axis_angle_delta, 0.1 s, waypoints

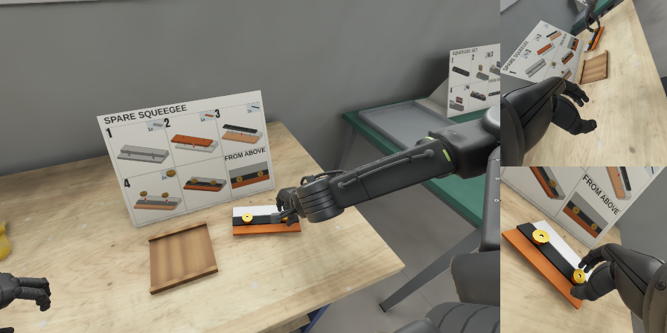R 422 -234 926, -2 0 -100, 99 -14 -2, 35, tips 12 16 105, 20 63 105, 5 63 105, -8 33 55, -18 33 50. L 342 270 1011, 0 0 -100, -57 82 0, 34, tips 12 -16 104, 20 -62 105, 5 -62 105, -8 -34 56, -18 -33 50. Base. Head -20 43. Camera 131 -27 1423, 69 -25 -68, -34 -94 0

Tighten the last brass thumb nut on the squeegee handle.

right position: 0.0 -0.4 0.1; rotation: 0.01 -0.02 1.00 42.8; gripper: 3.4; thumb: 0.0 0.0 0.0; index: 0.0 0.0 0.0; middle: 0.0 -0.1 0.0; ring: 0.0 0.0 0.0; little: 0.0 0.0 0.0
left position: 0.0 0.0 0.0; rotation: 0.92 -0.38 0.10 0.1; gripper: 3.4; thumb: 0.0 0.0 0.0; index: 0.0 0.1 0.0; middle: 0.0 0.0 0.0; ring: 0.0 0.0 0.0; little: -0.1 0.0 -0.1
base: 0.0 0.0 0.0
head: 0.7 0.1
